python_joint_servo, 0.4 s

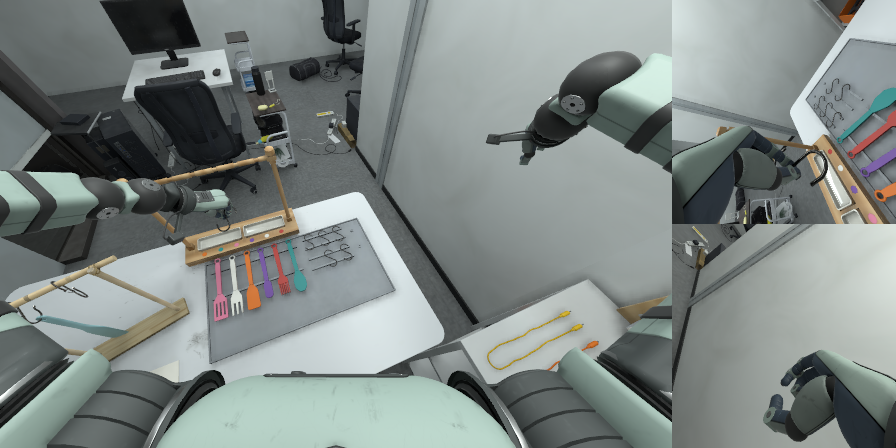R joints 142 46 41 89 72 14 -34, 562 -445 462, 2 -32 -95, 87 -46 17, 7, tips 15 25 90, 15 53 92, 6 36 62, -8 34 56. L joints 148 43 -5 110 -7 -13 -92, 503 310 308, 22 12 -97, -57 82 -3, 0, tips 14 -35 105, 14 -44 106, 5 -37 58, -9 -35 51. Torso joints 835. Base. Head 0 55. Camera 127 0 807, 57 0 -82, 0 -100 0
right.servo_j([2.483, 0.796, 0.722, 1.561, 1.261, 0.250, -0.591])
right.gripper.move(0.007)
right.move_thumb(0.015, 0.025, 0.090)
right.move_index(0.015, 0.053, 0.092)
right.move_middle(0.006, 0.036, 0.062)
right.move_ring(-0.008, 0.034, 0.056)
left.servo_j([2.588, 0.743, -0.086, 1.921, -0.122, -0.229, -1.607])
left.gripper.move(0.000)
left.move_thumb(0.014, -0.035, 0.105)
left.move_index(0.014, -0.044, 0.106)
left.move_middle(0.005, -0.037, 0.058)
left.move_ring(-0.009, -0.035, 0.051)
torso.move(0.835)
base.move(0.000, 0.000, 0.000)
head.move(0.002, 0.960)

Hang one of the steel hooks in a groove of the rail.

right.servo_j([2.480, 0.796, 0.721, 1.563, 1.258, 0.253, -0.589])
right.move_index(0.015, 0.054, 0.091)
right.move_middle(0.006, 0.037, 0.061)
right.move_ring(-0.008, 0.034, 0.055)
left.servo_j([2.748, 0.811, -0.233, 1.718, -0.137, -0.543, -1.775])
left.move_thumb(0.015, -0.040, 0.103)
left.move_index(0.015, -0.038, 0.104)
left.move_middle(0.005, -0.037, 0.057)
torso.move(0.836)
